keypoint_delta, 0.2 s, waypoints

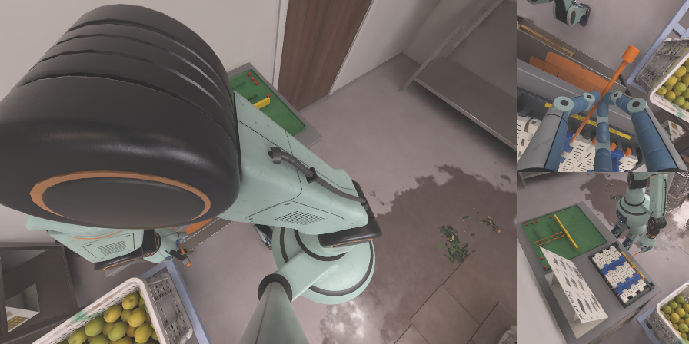R -269 615 -1, 1 100 1, -83 1 -56, 2, tips 0 -13 147, 6 3 146, -6 4 146. Base. Head -34 68. Camera 1481, 0 92 38, 100 0 0

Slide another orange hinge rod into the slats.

R496521495494500498501500503t500515492i493490494m508489493 B500500500 E501500
